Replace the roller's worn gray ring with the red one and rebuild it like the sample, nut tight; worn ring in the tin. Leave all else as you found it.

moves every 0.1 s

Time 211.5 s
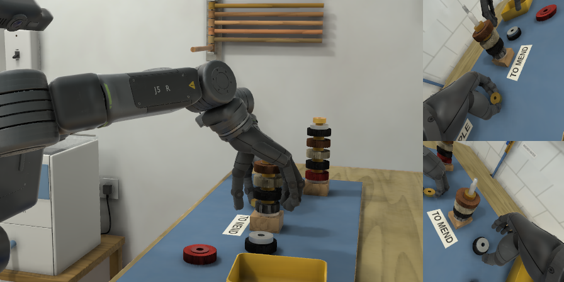C511 R521567478499600506597500523066t515506625i521587626m504587625r488587622l472589609e438525417 L524587540500600500438500579021t515472624i524435625m507436625r490457556l478458551e463535622

R499458500500492500500l500501500
R499457500500492500500
R499457501500491500500
R499458503500491500500
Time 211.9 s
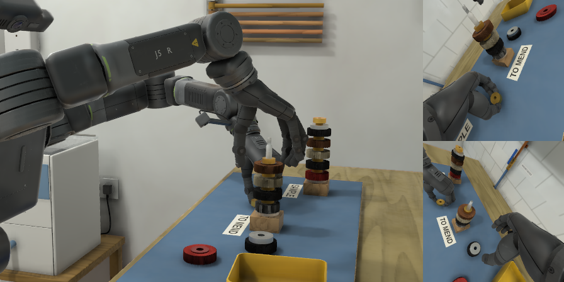C511 R521549479498600506594500535067t515506625i521588626m504587625r488588622l472589609e439520420 L524587540500600500438500579021t515472624i524435625m507436625r490457556l478458551e463535622

R500461511500490500500e505487521
R502466522500489500500e510487531 Lt501485496
R505477535500489500500e513493538
R507489544500489500500e514498543
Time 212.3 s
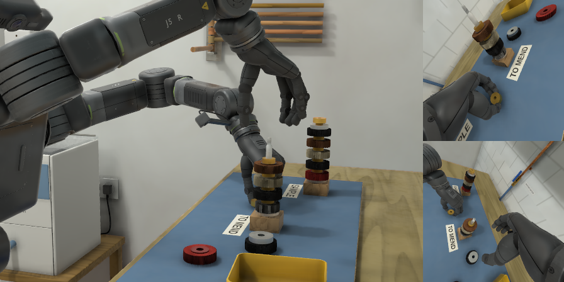C511 R522535488496600506587500550067t515506625i521588626m504587625r488588622l472589609e442515433 L524587540500600500438500579021t515472624i524435625m507436625r490457556l478458551e463535622

R507499546500489500500e514502544
R506508542500490499500e512506537
R504523527501494499500
R501534510
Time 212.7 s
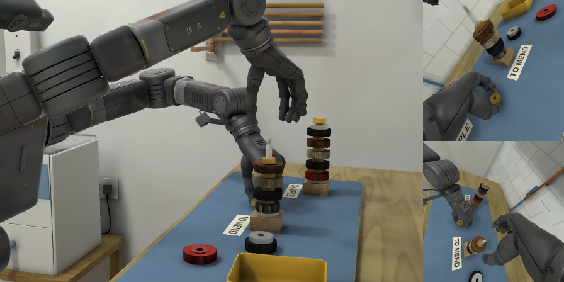C511 R525539506496600505579500562067t515506625i521588626m504587625r488588622l472589609e448518447 L524587540500600500438500579021t514472624i524435625m507436625r490457556l478458551e463535622

R499540501
R499539499
R499531500
R498522500e501507494
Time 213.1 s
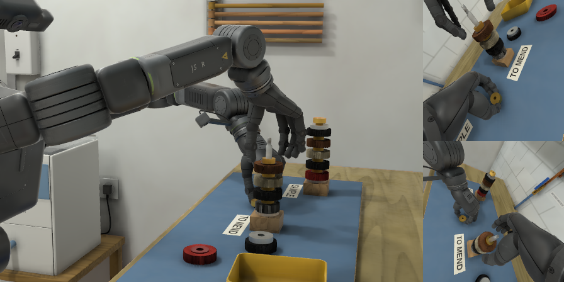C511 R525556506496600506579500561067t515506625i521588626m504587625r488588622l472589609e449526441 L524587539500600500439500579021t514472624i524435625m507436625r490457556l478458551e463535622

R498512500e501502498
R499504499e501503500
hold
R499499499 Lt503484496
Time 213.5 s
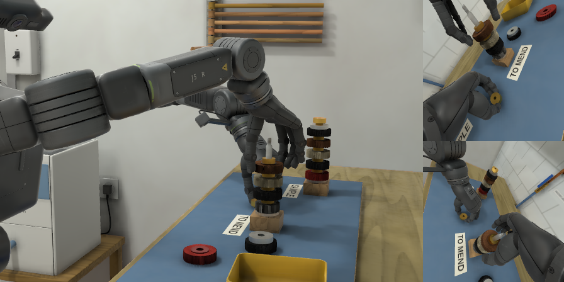C511 R525559507496600506579500561067t515506625i521588626m504587625r488588622l472589609e449527439 L524587540500600500438500579021t514472624i524435625m507436625r490457556l478458551e463535622

hold
hold
hold
Rt500504500i500495500m500494500r500495500l500496500
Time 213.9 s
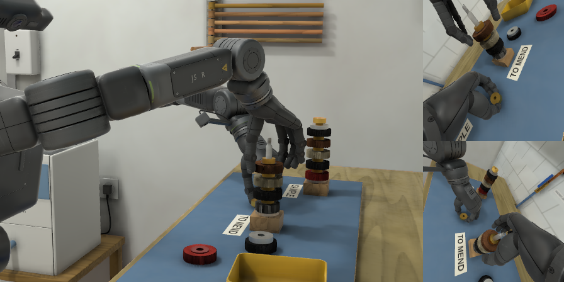C511 R525559506496600506579500561067t515506625i521587626m504587625r488588622l472589609e449527439 L524587540500600500438500579021t515472624i524435625m507436625r490457556l478458551e463535622

Rt500510500i500490500m500489500r500489500l500490500
Rt500511500i500489500m500488500r500488500
Rt500510500i500490500m500495500r500494500l500494498
Rt500498500i500499500r500495500l500500499
Rt501504499i500498499m500499499r500496500l500496500
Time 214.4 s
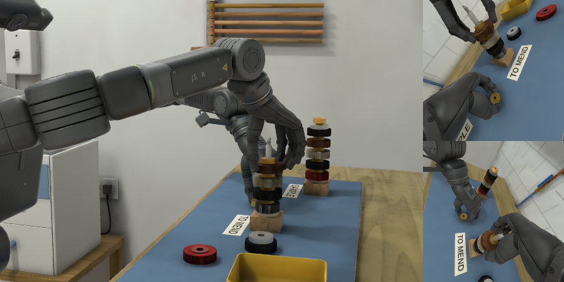C511 R525559507496600506579500561050t515513625i521578626m504577626r488576622l473578609e449527439 L524587540500600500438500579021t515472624i524435625m507436625r490457556l478458551e463535622

Rt501510498i500496499m500497499
Rt501515498i500494499m500496499
Ri500493499
Rt500514498i499491499m501493499r500498500l500498500
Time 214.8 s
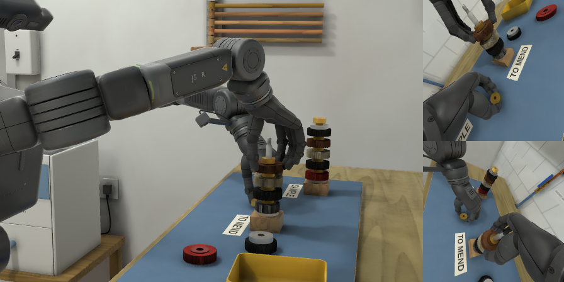C511 R525559507496600506579500561048t515515624i521578625m503577625r488573622l473575609e449527439 L524587540500600500438500579021t515472624i524435625m507436625r490457556l478458551e463535622

hold
Rr500498500l500498500
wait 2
R499498499
R499496499
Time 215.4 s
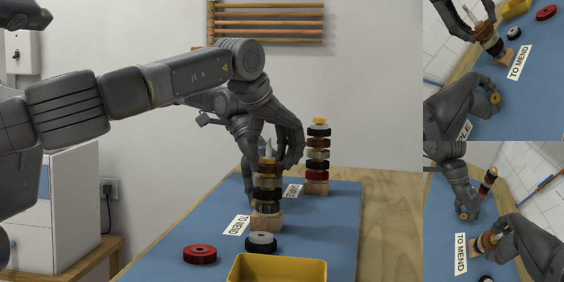C511 R525559506496600506579500561047t515515624i521577625m504577625r488570622l472572609e449527439 L524587540500600500438500579021t515472624i524435625m507436625r490457556l478458551e463535622

R498490499
R498480499
R499469500
R499461500
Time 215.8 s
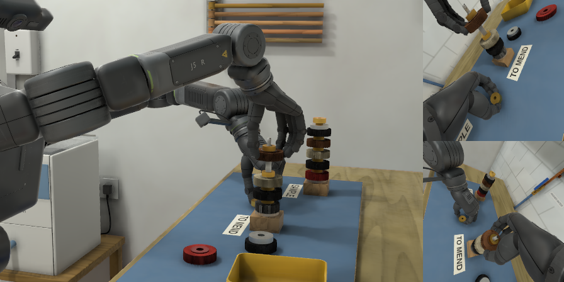C511 R525551506496600506579500561047t515515624i521577625m504577625r488570622l472572609e449524442 L524587540500600500438500579021t515472624i524435625m507436625r490457556l478458551e463535622

R496458501
R492458501
R481468506e492480504
R466481512
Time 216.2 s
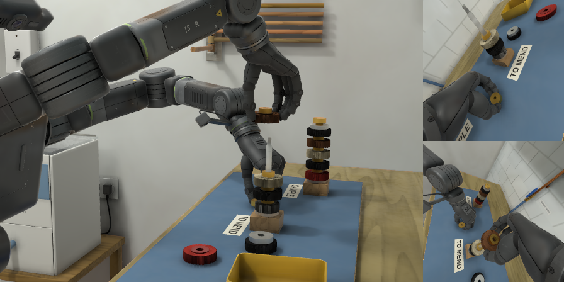C511 R522535508496600506579500561047t515515624i521577625m504577625r488570622l472572609e446515446 L524587540500600500439500579021t515472624i524435625m507436625r490457556l478458551e463535622

R456494515
R453502516
R457513515e491495480
R466527513500500501500e495501484
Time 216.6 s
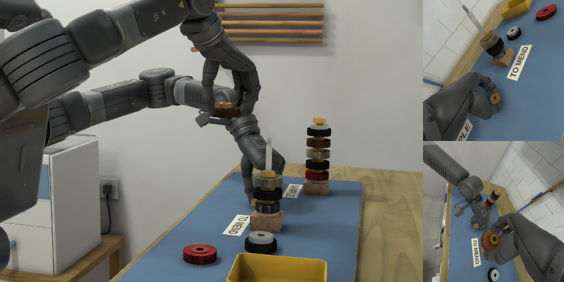C511 R503536515497600506579499561047t515515624i521577625m504577625r488570622l472572609e442511436 L524587540500600500438500579021t515472624i524435625m507436625r490457556l478458551e463535622

R478539508e500510486
R488546503e504516488
R496549500e506520490
R499548499e506520492
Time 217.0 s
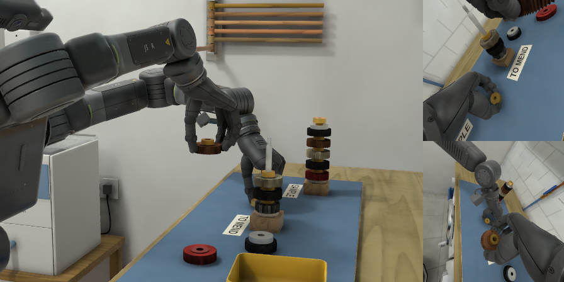C511 R497556517496600505579500561047t515515624i521577625m504577625r488570622l472572609e442517431 L524587540500600500438500579021t515472624i524435625m507436625r490457556l478458551e463535622

R499549499e507520494
R499548500
R499545499
R499537499
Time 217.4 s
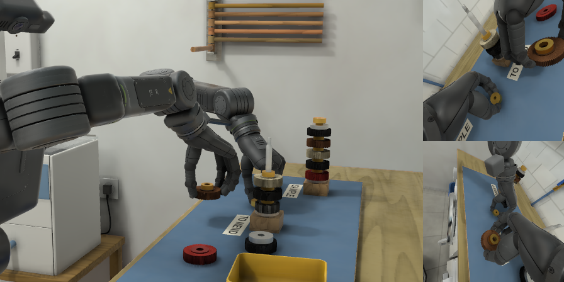C511 R497578517495600505579500561047t515515624i521577625m504577625r488570622l472572609e445526428 L524587540500600500438500579021t515472624i524435625m507436625r490457556l478458551e464535622

R499527499
R499517499
R499509499
R499503499e500498502
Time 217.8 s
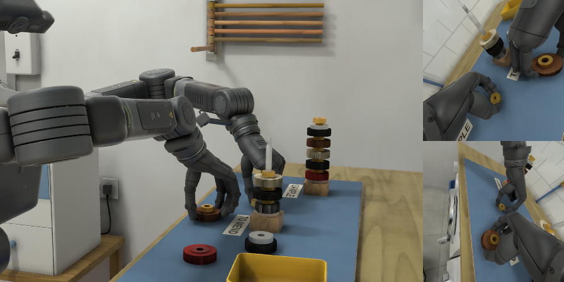C511 R497586517496600506579500561047t515515624i521577625m504577625r488570622l472572609e447531428 L524587540500600500439500579021t515472624i524435625m507436625r490457556l478458551e464535622

Re500498502
R499499500
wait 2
Rt500511499i500494499m500495499
R499498499t500504500i500498500m500498500
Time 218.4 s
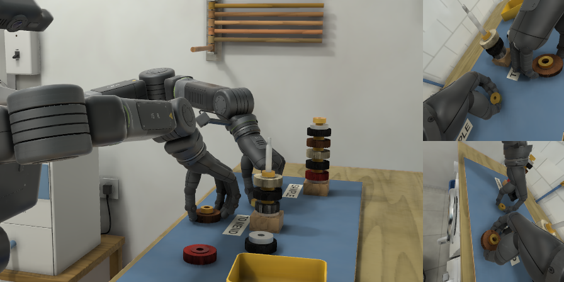C511 R497587517496600506579500561048t515515624i521577625m504577625r488570622l472572609e446531428 L524587540500600500438500579021t515472624i524435625m507436625r490457556l478458551e463535622

R499496499t500499500i500501500m500501500r500501500l500501500
R499493499t500499500i500502500m500502500r500502500l500502500
R499483499t500499500i500502500m500502500r500503500l500503500
R499472500501501500500t500498500i500502500m500502500r500503500l500503500
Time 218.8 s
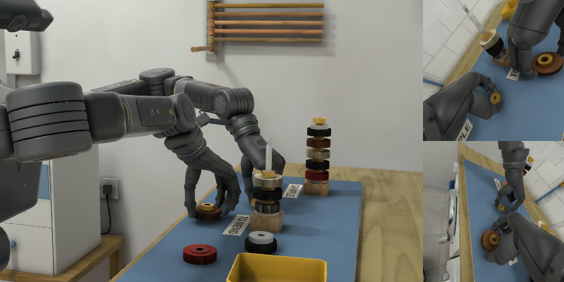C511 R497583517496600506579500561052t515513624i521579625m504579626r488572622l472574609e446529428 L524587540500600500438500579021t515472624i524435625m507436625r490457556l478458551e463535622

R499462499502503501500t500495500i500505500m500506500r500507500l500507500
R499457499502504502500t500493500i500508500m500509500r500515500l501512500e494479503
R499454499503504502500m500507500
R498454499503504501500
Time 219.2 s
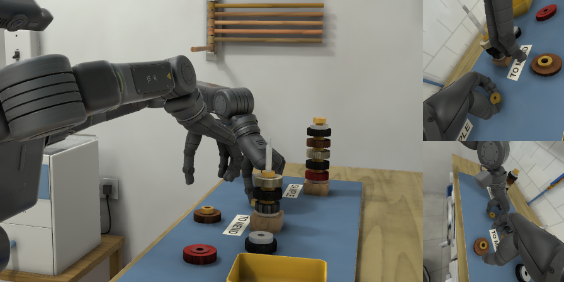C511 R497566518494599509582500557065t514507624i521587625m504587626r488586622l473586609e443521429 L524587540500600500438500579021t515472624i524435625m507436625r490457556l478458551e463535622

R499454498503504501500
R500454499503504502500l500502500
R503455498503505502500e494483507
R509458495504505502500l499502500e496485509
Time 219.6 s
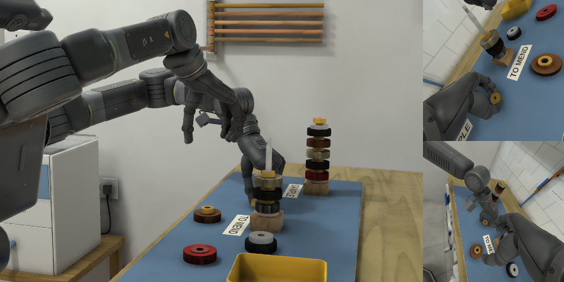C511 R498546517492599514586499551068t515505624i521587625m504588626r488588622l473589609e441514430 L524587540500600500438500579021t515472624i524435625m507436625r490457556l478458551e463535622

R521463490504506502500
R533472485504506503500
R542484482504506503500
R546496480504505502500
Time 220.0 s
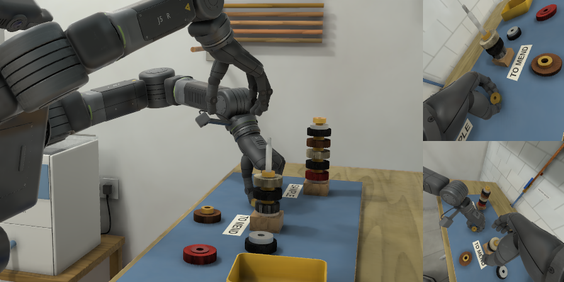C511 R511534512489597521590500544068t515505624i521587625m504588626r488588622l472589609e443513437 L524587540500600500438500579021t515472624i524435625m507436625r490457556l478458551e463535622

R541511482503505501500e510513515
R531523485503504500500
R517533491
R506541496500501500500
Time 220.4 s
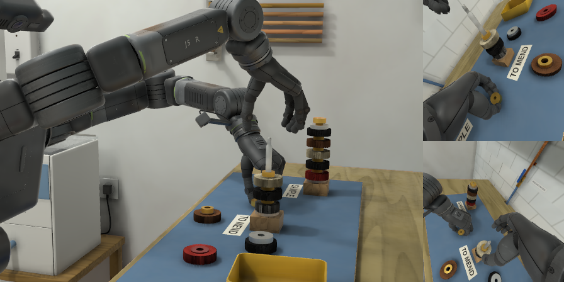C511 R525543506489596526592500539068t515505624i521587625m504588626r488588622l472589609e447521440 L524587540500600500438500579021t515472624i524435625m507436625r490457556l478458551e463535622

R499544499
R498542499e502519487
R498533499e501514491
R498524499e502512495
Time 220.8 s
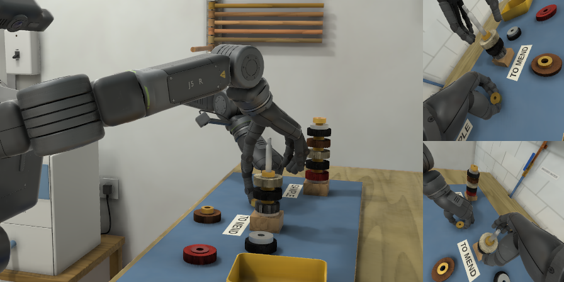C511 R525561506489596525592500539068t515505624i521587625m504588626r488588622l472589609e448529434 L524587540500600500438500579021t515472624i524435625m507436625r490457556l478458551e463535622

R499513499e501507498
R499506500
hold
hold
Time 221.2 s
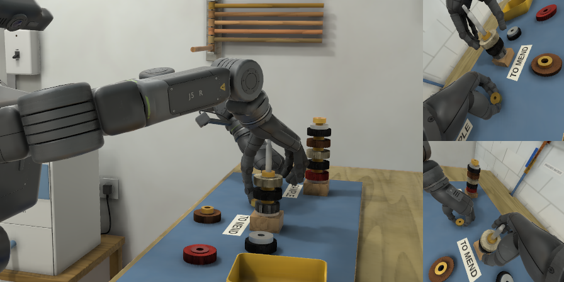C511 R525565506489596525592500539068t515505624i521587625m504588626r488588622l472589609e448530434 L524587540500600500438500579021t515472624i524435625m507436625r490457556l478458551e463535622

R499499499
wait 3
Rt500506500i500494500m500494500r500495500l500496500
Rt500511500i500489500m500489500r500489500l500491500
Rt500512500i500488500m500488500r500488500l500491499
Rt500510500i500495500m500494500r500494500
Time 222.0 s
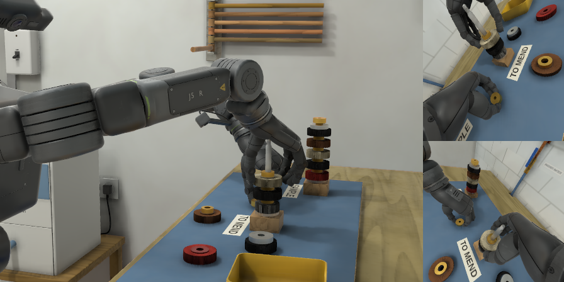C511 R525565506489596525592500539050t515514624i521579626m504578626r488578622l473579610e449530434 L524587540500600500438500579021t515472624i524435625m507436625r490457556l478458551e463535622

Rt500499500i500499500r500494500
Rt501504499i500497499m500499499l500496500
Rt501510499i499493499m500497499
Rt501515498i499492499m500496499
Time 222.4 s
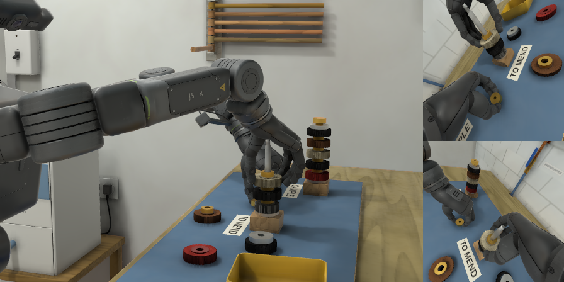C511 R525565506489596525592500539048t515514624i521578625m504577625r488573622l473575609e449530434 L524587540500600500438500579021t515472624i524435625m507436625r490457556l478458551e463535622

hold
Rt501514498i500490499m501494499r500498500l500498500
hold
hold
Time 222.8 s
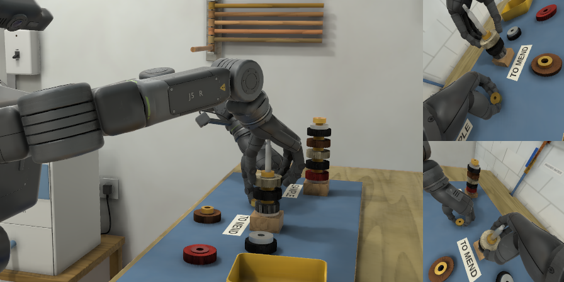C511 R525565506489596525592500539047t515516624i521578625m504577626r488571622l473573609e449530434 L524587540500600500438500579021t515472624i524435625m507436625r490457556l478458551e463535622

hold
hold
R499498500
R499497500
R498489499
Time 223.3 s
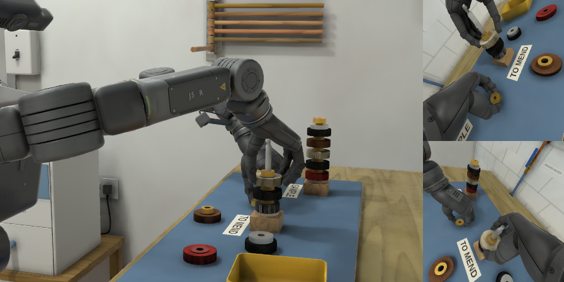C511 R525565506489596525592501539047t515515624i521578625m504577626r488571622l473573609e449530434 L524587540500600500438500579021t515472624i524435625m507436625r490457556l478458551e463535622

R498477499
R498466500
R499458500
R499454499
